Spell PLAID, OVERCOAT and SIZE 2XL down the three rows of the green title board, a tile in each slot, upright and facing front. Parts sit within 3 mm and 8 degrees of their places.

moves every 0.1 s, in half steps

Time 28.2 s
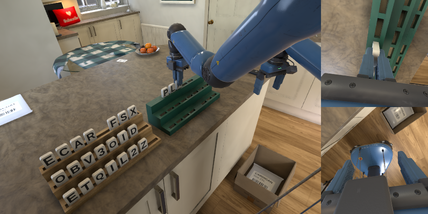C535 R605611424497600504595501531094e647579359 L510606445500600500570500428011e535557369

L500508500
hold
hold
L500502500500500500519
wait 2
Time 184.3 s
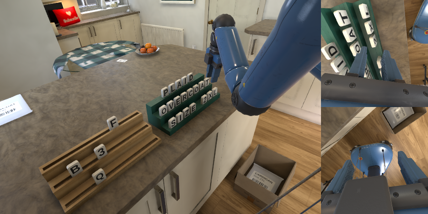C535 R605611424497600504595501531094e647579359 L545596433492598516524518404039e553570353

L464454434513564517540
L464452434516564518540
L464452434516564518533
L465456437516564518500
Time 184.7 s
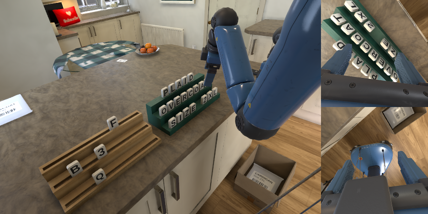C535 R605611424497600504595501531094e647579359 L538585418491594533473530408094e551576337

L469462445515562516500
L474468455513558515500
L482474466510552514500
L486480475507546510500
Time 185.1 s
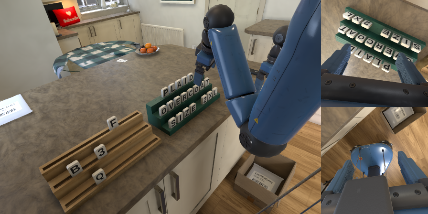C535 R605611424497600504595501531094e647579359 L532578409499589545434533432094e550579326

L491488484507540508500
L495494491506528507500
hold
hold
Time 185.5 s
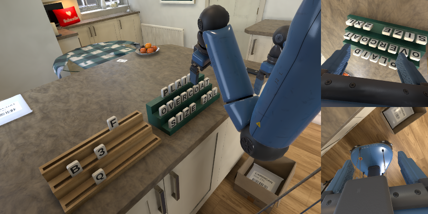C535 R605611424498600504595501531094e647579359 L531577407503588548423533445094e549579324

hold
hold
hold
hold
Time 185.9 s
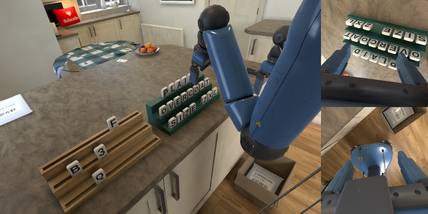C535 R605611424497600504595501531094e647579359 L532577407503588548423533445094e549579324

hold
hold
hold
hold
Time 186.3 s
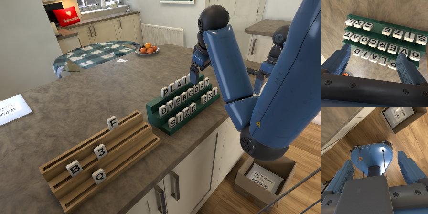C535 R605611424498600504595501531094e647579359 L531577407503588548423533445094e549579324

done
